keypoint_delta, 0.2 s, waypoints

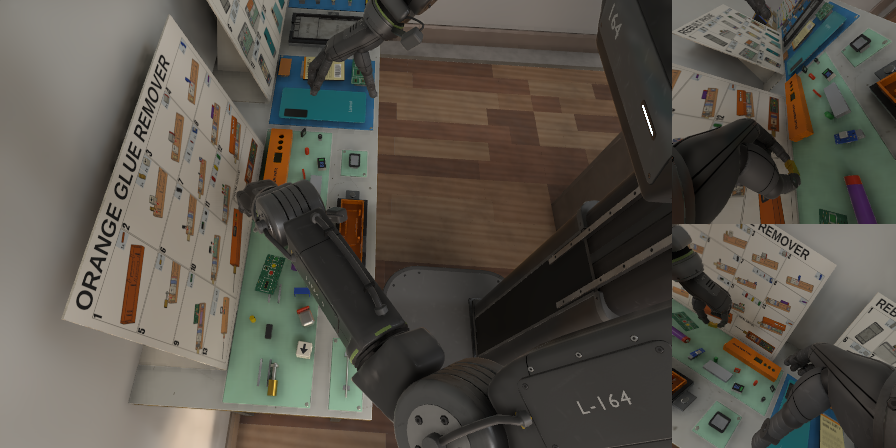R 25 543 524, -1 98 -21, -100 0 7, 81, tips 13 -10 103, 18 89 104, 3 90 105, -11 90 102, -24 88 86. L -103 639 327, -19 98 -8, 37 0 -93, 9, tips 13 -24 104, 13 -54 106, 6 -38 54, -8 -35 48, -18 -35 43. Base. Camera 687, 2 89 45, 100 -2 0

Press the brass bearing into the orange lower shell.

R500500500500500500500500500t500500500i500500500m500500500r500500500l500500500 L503500506505499502504499481t501491498i501508498m500500500r500501501l500500500 B500500500
